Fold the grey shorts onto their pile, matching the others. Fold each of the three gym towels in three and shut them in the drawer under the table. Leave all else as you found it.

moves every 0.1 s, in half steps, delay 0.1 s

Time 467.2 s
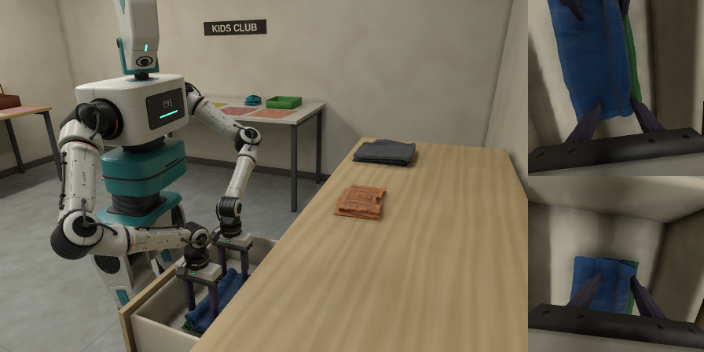C521 R445691469500600500410500543070e393594423 L465691511500600500409500542070e479589577

R504500499501500502500 L506500498
R509498496501500504500 L511498496501502502500
R515496494501500504500 L515498494501502504500
R515498494 L515498494501500504500
R515500494501500502500 L515498494501498504500
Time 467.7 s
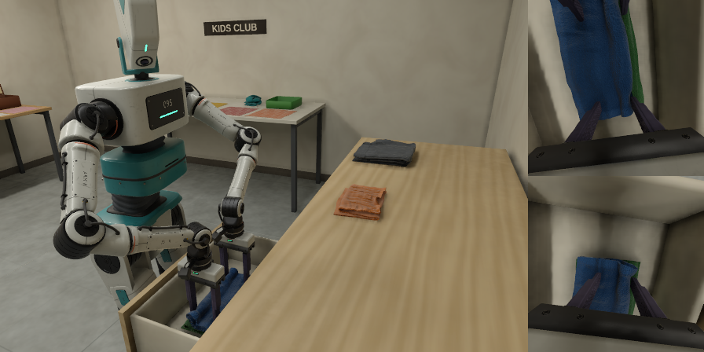C521 R447690468498600501410498543070e395594423 L467690510498600501410498543070e478588576

R513502495501500504500 L515500494
R512502493 L515504494501500502500
R514504492501500502500 L512506493
R512506493 L512506493501500502500
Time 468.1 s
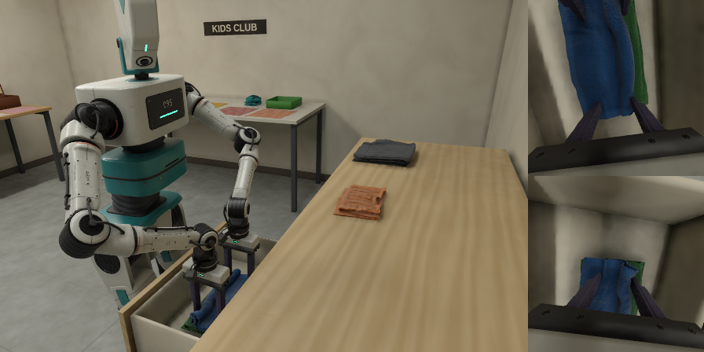C521 R450691467496600502410496543070e398594424 L470691509496600502410496543070e478589574

R511506496 L511506496
R507504497 L507504497
hold
L500502500
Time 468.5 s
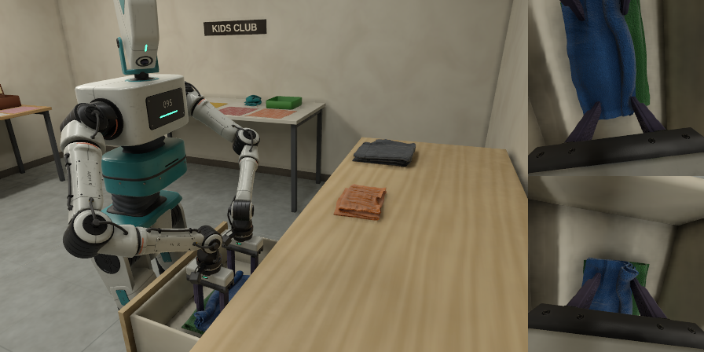C521 R452692466496600502410495543070e398595425 L472691508495600502410495543070e477589573

hold
hold
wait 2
R500504500499500498500 L500502500499500496500
R500506500498500494500 L500504500497500493500
